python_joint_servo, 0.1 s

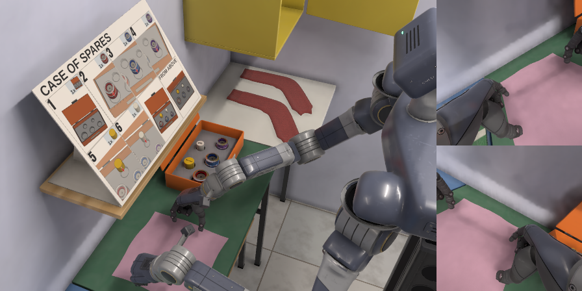R joints -4 43 -55 72 9 -70 64, 547 92 41, -1 21 -98, 100 -3 -2, 48, tips 15 4 124, 16 90 125, 7 43 74, -10 40 66, -21 39 60. L joints 64 44 -73 83 48 -60 9, 553 286 41, -2 -20 -98, -100 4 2, 49, tips 15 -3 125, 15 -90 125, 6 -43 74, -10 -40 66, -21 -39 60. Torso joints 592. Base. Camera 152 847 1132, 27 -69 -68, -93 -38 1
right.servo_j([-0.067, 0.749, -0.961, 1.255, 0.152, -1.227, 1.124])
right.gripper.move(0.048)
right.move_thumb(0.015, 0.004, 0.124)
right.move_index(0.016, 0.090, 0.125)
right.move_middle(0.007, 0.043, 0.074)
right.move_ring(-0.010, 0.040, 0.066)
right.move_little(-0.021, 0.039, 0.060)
left.servo_j([1.121, 0.771, -1.269, 1.452, 0.844, -1.043, 0.158])
left.gripper.move(0.049)
left.move_thumb(0.015, -0.003, 0.125)
left.move_index(0.015, -0.090, 0.125)
left.move_middle(0.006, -0.043, 0.074)
left.move_ring(-0.010, -0.040, 0.066)
left.move_little(-0.021, -0.039, 0.060)
torso.move(0.592)
base.move(0.000, 0.000, 0.000)

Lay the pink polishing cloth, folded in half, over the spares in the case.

right.servo_j([-0.066, 0.727, -0.971, 1.230, 0.131, -1.183, 1.134])
right.gripper.move(0.049)
left.servo_j([1.131, 0.757, -1.294, 1.423, 0.852, -0.999, 0.140])
left.move_ring(-0.010, -0.041, 0.065)
